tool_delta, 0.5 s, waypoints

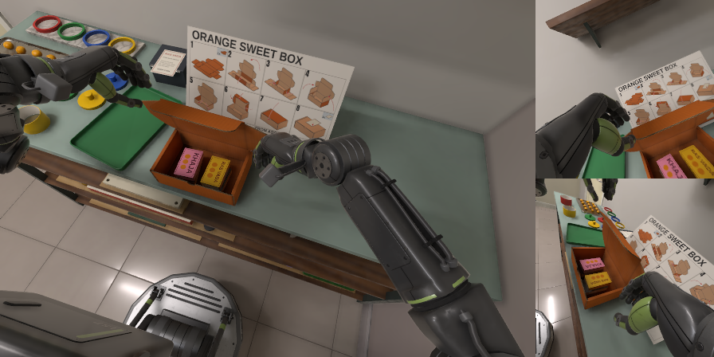R 26 484 270, -21 98 -5, -43 -5 90, 26, tips 15 26 124, 22 68 126, 3 67 125, -12 67 122, -27 69 109. L -232 377 383, 39 89 23, -25 34 -91, 26, tips 15 -26 125, 21 -67 125, 4 -67 125, -13 -68 121, -28 -70 109. Base. Camera 1510, 6 89 46, 100 -6 0

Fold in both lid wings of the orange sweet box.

R484513471489518536499t499501499i500500500m500500500r500500500l500500500 L438477511477527483499t500500500i500500500m500500500r500500500l500500500 B500500500
